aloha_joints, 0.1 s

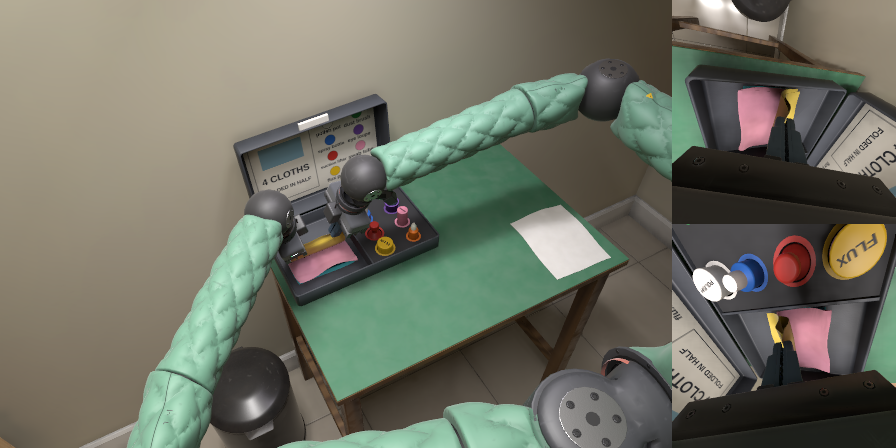R joints 98 -5 -96 90 78 -69 -1, 679 399 76, 30 27 -92, -93 -12 -34, 2. L joints 99 85 -97 120 88 -68 -50, 666 495 77, 36 -18 -92, 93 12 34, 2. Torso joints 464. Camera -104 559 959, 66 -14 -73, -30 -95 -9
[1.727, 1.489, -1.689, 2.089, 1.537, -1.185, -0.874, 0.02, 1.713, -0.084, -1.676, 1.563, 1.358, -1.208, -0.018, 0.02, 0.464]

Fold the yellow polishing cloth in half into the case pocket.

[1.715, 1.505, -1.692, 2.112, 1.526, -1.175, -0.867, 0.00, 1.708, -0.083, -1.682, 1.586, 1.344, -1.208, 0.006, 0.00, 0.465]
